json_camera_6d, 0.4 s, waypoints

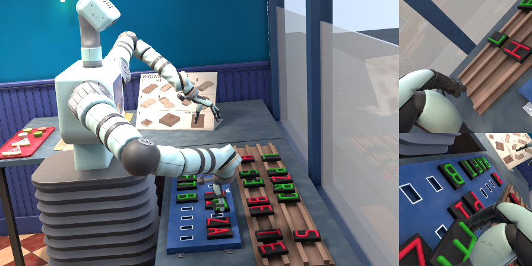R 63 217 1522, 9 95 30, -14 -29 95, 67, tips 13 1 105, 17 80 106, 3 81 105. L 31 -54 2106, 9 95 30, -100 9 1, 81, tips 13 9 104, 18 -87 105, 3 -89 105. Base. Camera 743, -8 -95 -30
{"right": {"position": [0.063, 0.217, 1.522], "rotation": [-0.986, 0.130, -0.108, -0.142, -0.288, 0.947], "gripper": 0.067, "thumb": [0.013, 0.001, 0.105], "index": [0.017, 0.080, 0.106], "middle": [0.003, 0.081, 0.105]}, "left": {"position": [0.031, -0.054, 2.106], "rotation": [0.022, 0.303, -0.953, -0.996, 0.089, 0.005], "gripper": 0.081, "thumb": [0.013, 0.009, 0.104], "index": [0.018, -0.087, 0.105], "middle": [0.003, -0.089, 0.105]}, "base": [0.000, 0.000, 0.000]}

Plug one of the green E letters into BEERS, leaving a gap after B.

{"right": {"position": [0.012, 0.216, 1.538], "rotation": [-0.670, 0.277, -0.689, -0.737, -0.143, 0.660], "gripper": 0.053, "thumb": [0.014, 0.044, 0.098], "index": [0.016, 0.051, 0.104], "middle": [0.004, 0.066, 0.104]}, "left": {"position": [0.031, -0.054, 2.106], "rotation": [0.022, 0.303, -0.953, -0.996, 0.089, 0.005], "gripper": 0.081, "thumb": [0.013, 0.009, 0.104], "index": [0.018, -0.088, 0.105], "middle": [0.004, -0.089, 0.105]}, "base": [0.000, 0.000, 0.000]}
